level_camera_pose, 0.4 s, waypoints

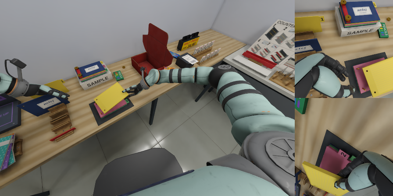R -117 456 351, -95 -6 -31, -6 100 0, 2, tips 11 31 106, 17 44 106, 4 48 105. L -350 366 251, 82 57 -3, 46 -71 -54, 19, tips 13 -23 104, 18 -55 106, 3 -55 105. Base. Camera 546, 3 82 57, 100 -4 0
R471614338405494469494600500002t500500500i500500500m500500500 L413592313582557497546429446019t500500500i500500500m500500500 B500500500

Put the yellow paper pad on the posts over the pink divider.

R469615337404495472497600494000t508523491i499491495m500497498 L413591313582557497546429446020
